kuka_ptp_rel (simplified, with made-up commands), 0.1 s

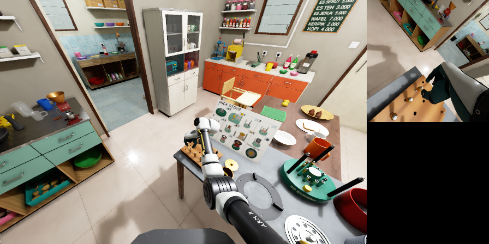R joints 41 -9 64 24 -86 -57, 593 -54 104, 0 0 -100, 43 90 0, 12, tips 15 28 124, 15 65 125, 6 44 74, -10 40 66, -22 39 59. Torso joints 413. Base. Head -1 39. Camera 82 -4 727, 77 -1 -64, -2 -100 0

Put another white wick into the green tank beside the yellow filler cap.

PTP_REL {A1 -0.15, A2 0.13, A3 -1.54, A4 0.17, A5 1.50, A6 -0.77}
